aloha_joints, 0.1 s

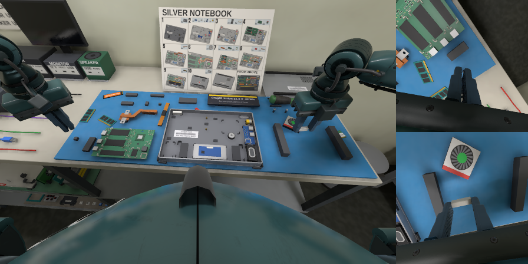R joints 96 65 -100 113 -94 90 47, 414 -318 74, 0 -11 -99, 1 -99 11, 33. L joints 109 76 -109 112 -86 88 -109, 397 365 101, 0 0 -100, -57 82 0, 4. Torso joints 369. Base. Head 0 52. Camera 105 0 441, 62 0 -78, 0 -100 0
[1.894, 1.318, -1.894, 1.958, -1.502, 1.534, -1.910, 0.03, 1.683, 1.139, -1.748, 1.974, -1.632, 1.563, 0.829, 0.30, 0.369, 0.000, 0.000, 0.000, -0.002, 0.899]

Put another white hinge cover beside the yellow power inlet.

[1.894, 1.319, -1.894, 1.958, -1.502, 1.534, -1.911, 0.06, 1.661, 0.922, -1.730, 1.862, -1.628, 1.588, 0.958, 0.19, 0.369, 0.000, 0.000, 0.000, -0.002, 0.898]
